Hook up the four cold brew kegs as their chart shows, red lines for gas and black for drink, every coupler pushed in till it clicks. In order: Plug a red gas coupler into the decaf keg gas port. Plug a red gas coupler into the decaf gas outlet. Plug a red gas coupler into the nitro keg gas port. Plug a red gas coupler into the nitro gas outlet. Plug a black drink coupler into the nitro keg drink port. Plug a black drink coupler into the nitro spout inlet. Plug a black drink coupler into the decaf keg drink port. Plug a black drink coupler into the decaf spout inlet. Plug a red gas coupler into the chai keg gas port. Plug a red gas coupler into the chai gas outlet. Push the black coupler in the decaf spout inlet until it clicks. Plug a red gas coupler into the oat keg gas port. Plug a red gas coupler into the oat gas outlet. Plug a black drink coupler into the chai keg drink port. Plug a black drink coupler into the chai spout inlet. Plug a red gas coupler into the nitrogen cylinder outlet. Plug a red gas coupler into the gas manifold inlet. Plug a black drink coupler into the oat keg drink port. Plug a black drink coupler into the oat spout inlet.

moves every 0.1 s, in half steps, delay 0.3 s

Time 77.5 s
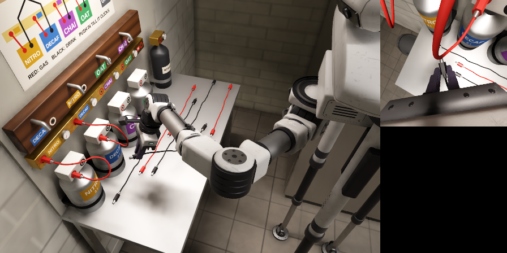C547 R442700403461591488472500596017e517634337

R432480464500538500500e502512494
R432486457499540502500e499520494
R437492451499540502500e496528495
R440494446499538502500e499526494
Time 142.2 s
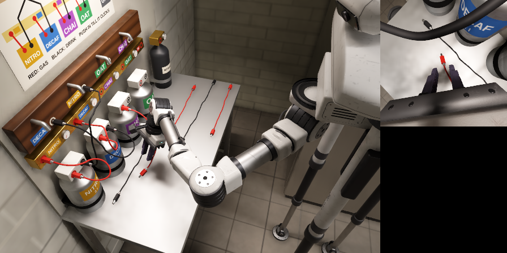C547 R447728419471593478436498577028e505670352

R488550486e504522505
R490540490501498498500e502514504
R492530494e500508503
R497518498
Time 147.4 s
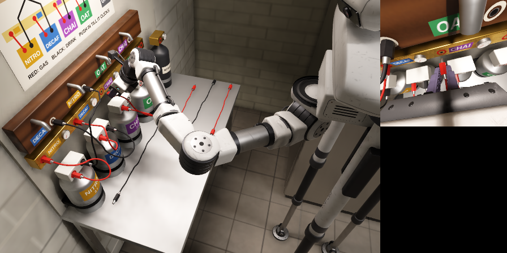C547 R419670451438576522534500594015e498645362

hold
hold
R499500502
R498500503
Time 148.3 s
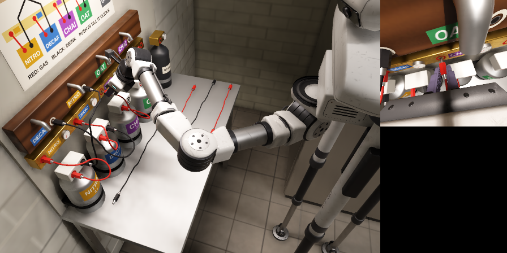C547 R416670453438575522534501594015e497646364

R480500508
R480500508e496492512
R483500507e498494506
hold
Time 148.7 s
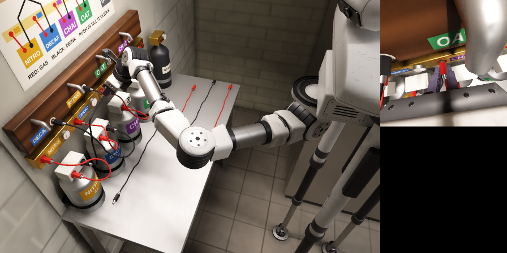C547 R414670453439576521533500594015e496646367

hold
R496500502
R504500501
R506500499
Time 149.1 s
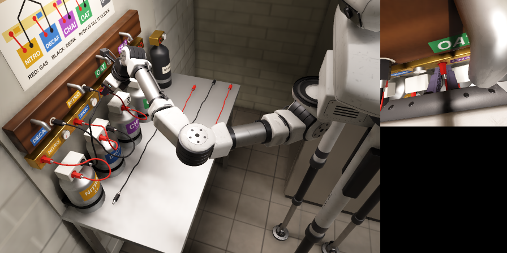C547 R413670453439576521533501594015e496645367

hold
hold
R504500501498500499513
hold
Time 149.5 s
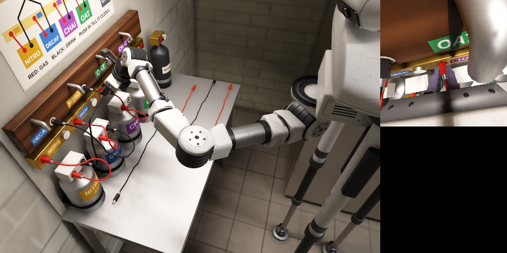C547 R413670453437575522533500594015e496645366

hold
hold
hold
hold
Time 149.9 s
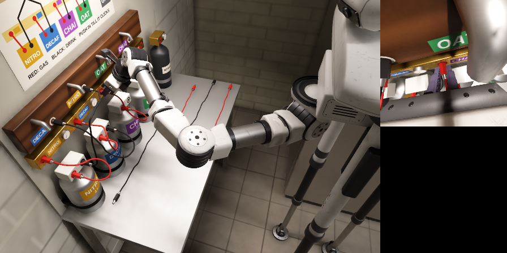C547 R413670453437575521533501594015e496645366

R503496500
R516480494
R532462489
R547446482
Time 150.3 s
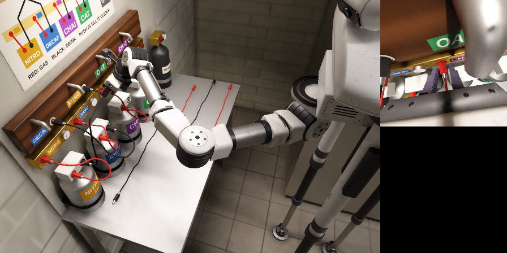C547 R414670453438575521533501594028e496645366

R557436479501500498500e521464466
R564432474e524458466
R568432470e528462461
R563432459e531470456
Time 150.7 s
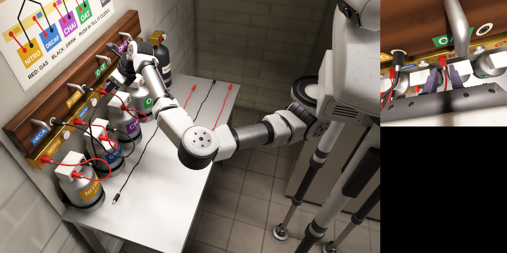C547 R422661450438575522534500594028e499640361

R549434444e534472455
R526442425500498497500e536482452
R502452411e536490452
R482464404e532502454
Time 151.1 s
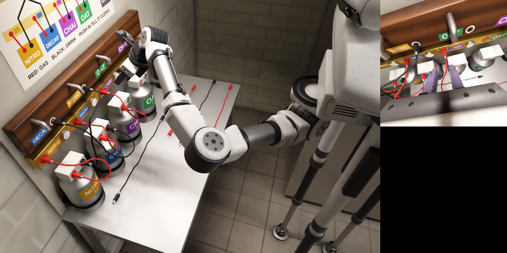C547 R434647442438575522534500594028e505634352

R470472403e529508459
R465476404e527508465
R462478405e526504470
R458482407498498499500
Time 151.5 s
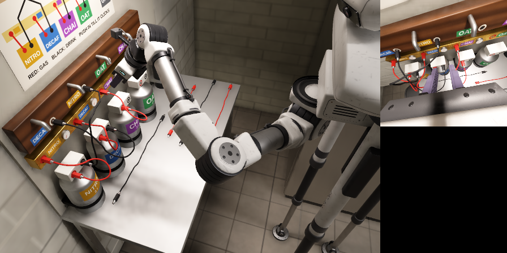C547 R432639424439576522533500594028e512633343

R450488411
R440500421
R431512434
R423526453e481512516
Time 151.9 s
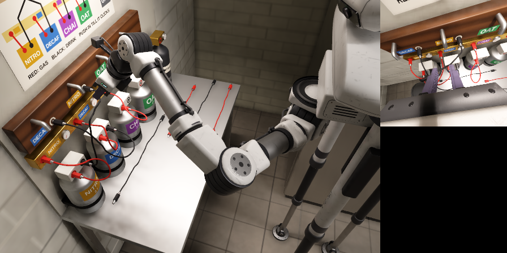C547 R424635406439576521533500595028e516635338

R423536467e477508523
R433534480e476510524
R449528486
R470516494
